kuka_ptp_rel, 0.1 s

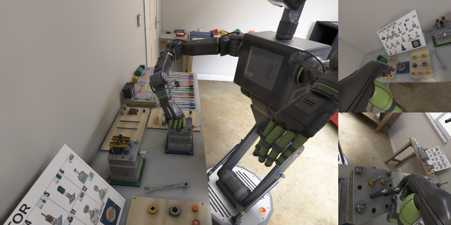R joints 81 36 -94 90 115 -54 -71, 470 -53 113, 15 9 -98, -34 94 3, 13, tips 17 27 107, 17 67 108, 6 44 74, -10 40 66, -21 39 60. L joints 54 71 -15 123 76 -102 37, 405 343 339, 0 0 -100, -100 0 0, 96, tips 15 12 123, 21 -106 124, 4 -106 125, -13 -107 122, -28 -104 102. Torso joints 445. Base. Camera 780 530 652, -36 -74 -56, -90 43 2

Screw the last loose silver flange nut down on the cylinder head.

R: PTP_REL {A1 -0.45, A2 -3.31, A3 1.27, A4 -5.20, A5 1.70, A6 -7.62, A7 -9.26}
R: GRIP(13.0)
L: PTP_REL {A1 0.05, A2 -0.02, A3 -0.01, A4 0.04, A5 0.00, A6 -0.05, A7 0.04}
